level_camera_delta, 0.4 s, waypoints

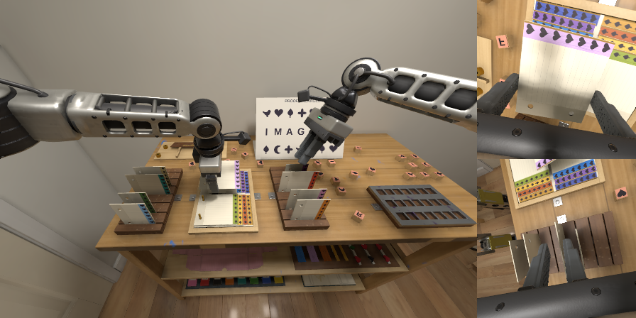R 171 274 330, -40 90 -15, -2 15 99, 20. L -68 347 341, -1 97 24, 2 24 -97, 99. Base. Head -2 40. Camera 430, 0 65 76, 100 0 0

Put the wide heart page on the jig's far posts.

R554522496517499501500 L494524523473500500495 B500500500
